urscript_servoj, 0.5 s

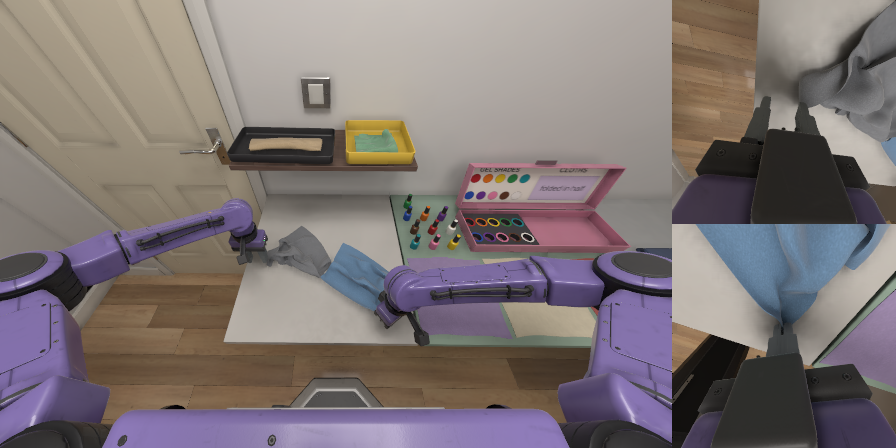R joints 86 51 63 131 -88 -83 73, 328 -149 21, 0 0 -100, 58 -82 0, 2. L joints 86 52 74 94 -70 -85 69, 518 259 40, -1 1 -100, 0 -100 -1, 37. Torso joints 747. Base. Head 0 50. Camera 127 0 679, 64 0 -77, 0 -100 0
servoj([1.5065, 0.8901, 1.1032, 2.2854, -1.5414, -1.4425, 1.2759]) # right
rq_move(250) # right
servoj([1.4948, 0.8990, 1.2966, 1.6463, -1.2174, -1.4869, 1.1995]) # left
rq_move(154) # left
set_torso([0.747])
set_base([0.000, 0.000, 0.0000])
set_head([-0.0015, 0.8715])

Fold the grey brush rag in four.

servoj([1.4998, 0.8860, 1.1007, 2.2773, -1.5487, -1.4362, 1.2727]) # right
rq_move(187) # right
servoj([1.4933, 0.8780, 1.2897, 1.6950, -1.2352, -1.4752, 1.1301]) # left
rq_move(162) # left
